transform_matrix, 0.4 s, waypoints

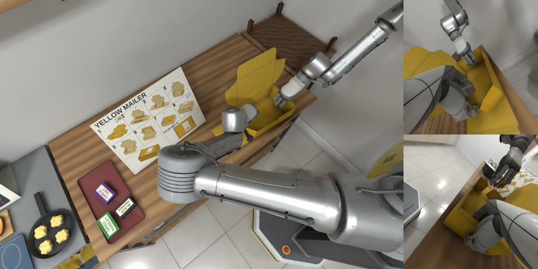R 512 -148 28, 10 -4 -99, 7 100 -4, 13, tips 17 38 132, 25 67 134, 7 67 134, -11 66 131. L 523 102 91, 14 -6 -99, -16 98 -8, 31, tips 15 -27 134, 25 -75 135, 7 -75 135, -12 -75 131. Base. Camera 258 496 916, 37 -22 -90, -59 -80 -5
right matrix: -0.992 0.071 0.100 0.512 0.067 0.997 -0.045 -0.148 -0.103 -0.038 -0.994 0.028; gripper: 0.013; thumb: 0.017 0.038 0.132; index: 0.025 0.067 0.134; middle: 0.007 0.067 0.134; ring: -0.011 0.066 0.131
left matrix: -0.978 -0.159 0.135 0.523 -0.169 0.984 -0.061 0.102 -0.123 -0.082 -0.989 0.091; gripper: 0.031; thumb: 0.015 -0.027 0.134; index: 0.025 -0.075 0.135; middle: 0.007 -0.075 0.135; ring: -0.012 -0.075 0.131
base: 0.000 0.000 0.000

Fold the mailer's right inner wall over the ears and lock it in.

right matrix: -0.992 0.074 0.101 0.513 0.070 0.997 -0.044 -0.149 -0.104 -0.037 -0.994 0.025; gripper: 0.000; thumb: 0.009 0.060 0.124; index: 0.023 0.052 0.129; middle: 0.006 0.060 0.130; ring: -0.011 0.062 0.130
left matrix: -0.979 0.117 0.168 0.546 0.098 0.988 -0.117 0.102 -0.180 -0.098 -0.979 0.099; gripper: 0.032; ring: -0.012 -0.076 0.131
